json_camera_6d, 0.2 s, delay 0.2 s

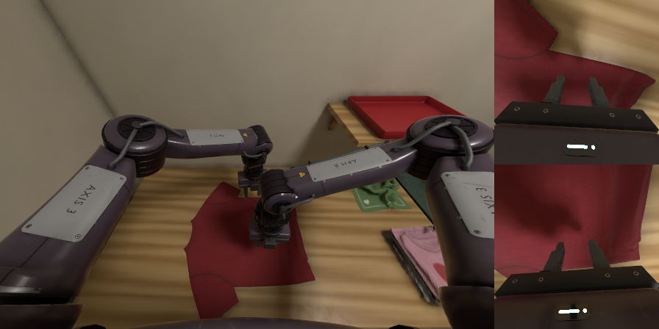R 63 259 545, 0 70 71, 100 3 -2, 42. L 22 120 682, 0 71 71, 99 -10 10, 42. Base. Head 0 45. Camera 644, 0 -70 -71
{"right": {"position": [0.063, 0.259, 0.545], "rotation": [0.035, -0.710, 0.703, 0.999, 0.026, -0.023], "gripper": 0.042}, "left": {"position": [0.022, 0.120, 0.682], "rotation": [-0.135, -0.703, 0.699, 0.991, -0.095, 0.095], "gripper": 0.042}, "base": [0.000, 0.000, 0.000], "head": [0.001, 0.787]}

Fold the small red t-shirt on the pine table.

{"right": {"position": [0.092, 0.238, 0.562], "rotation": [0.295, -0.677, 0.674, 0.956, 0.213, -0.204], "gripper": 0.042}, "left": {"position": [-0.007, 0.107, 0.691], "rotation": [-0.271, -0.681, 0.680, 0.962, -0.192, 0.192], "gripper": 0.042}, "base": [0.000, 0.000, 0.000], "head": [0.000, 0.787]}
